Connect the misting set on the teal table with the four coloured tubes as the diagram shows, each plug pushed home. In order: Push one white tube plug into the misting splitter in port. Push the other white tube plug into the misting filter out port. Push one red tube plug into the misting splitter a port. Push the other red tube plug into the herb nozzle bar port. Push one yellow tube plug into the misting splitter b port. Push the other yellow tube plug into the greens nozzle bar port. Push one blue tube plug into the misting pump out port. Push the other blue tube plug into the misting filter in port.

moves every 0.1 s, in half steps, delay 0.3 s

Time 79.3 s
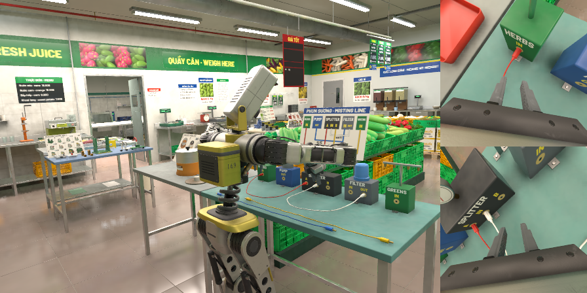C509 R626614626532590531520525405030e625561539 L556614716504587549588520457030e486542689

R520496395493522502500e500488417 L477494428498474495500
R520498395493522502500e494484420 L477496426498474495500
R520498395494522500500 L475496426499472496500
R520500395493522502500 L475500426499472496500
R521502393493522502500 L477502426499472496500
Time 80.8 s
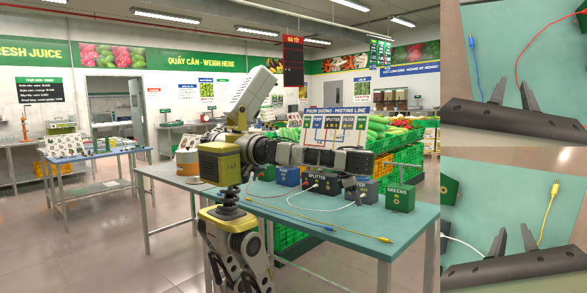C509 R642614542537592493459510409030e608554477 L538615660481589542595506531030e501543688

R516524408492534499500 L491524465498472493500
R513526422492534499500 L492524469498474495500
R509524446491530501500 L492520480499478497500
R506522466493524502500 L496518488501482498500
R502520482496514501500 L498518493501490498500
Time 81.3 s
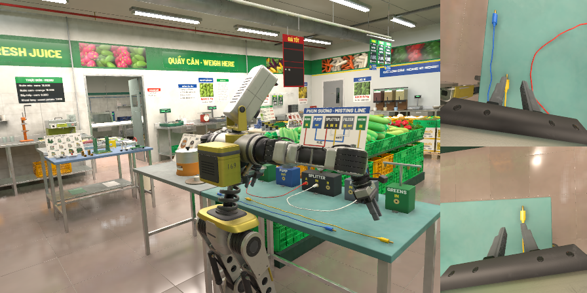C509 R647620513531591474432503427030e596550467 L534621648475590535583501556030e510550686

R501516492498506499500 L499516496499496497500
R499508497
hold
R500502500 L500500500
hold
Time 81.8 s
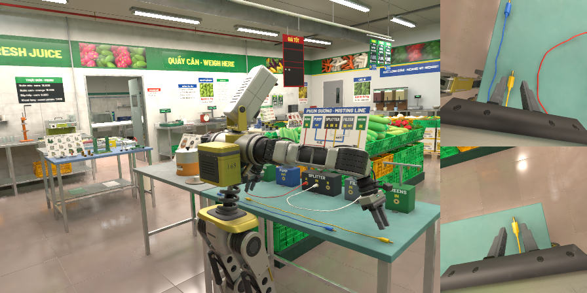C509 R647625508527590467423500436030e597551468 L534625645473591532577500564030e511553685

R500500500
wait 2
R500520500 L498520499502500501500
R501540498 L498540499502498501500
R500546500 L498546499
R499540502 L500540500e508518494
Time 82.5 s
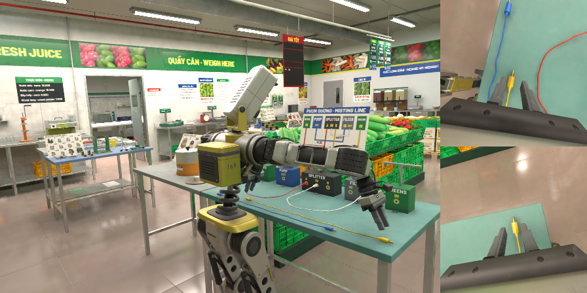C509 R647625508527590467423500436030e597551468 L534625646473591532577500564030e511553685

R500530500 L500532500e508512494
R500520500 L500522500
R500514500 L498514499
R500508500 L500506500
hold
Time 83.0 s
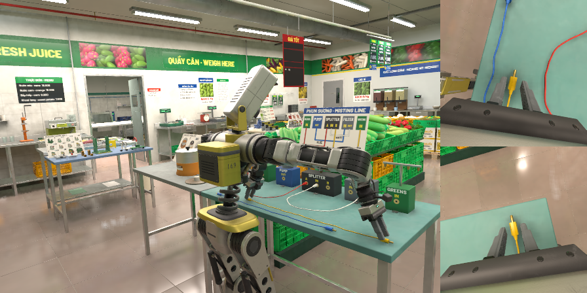C509 R647635508527590467423500436030e600553470 L533635646473590533577500564030e513559684

L500500500
R500500500502500501470 L500500500500500500470
hold
hold
hold
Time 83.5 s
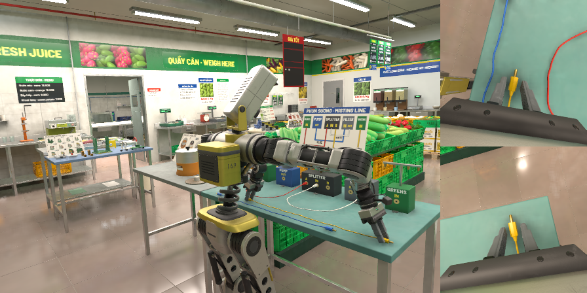C509 R647638508527590467423500436030e601553471 L533637645473590533577500564030e513560684

hold
hold
R503482503498498499500 L503482503500502500500
R506462506498494499500 L508464507501508498500
R515452512496482501500 L521454514499518496500
R525452519493470502500 L532452518500528494500
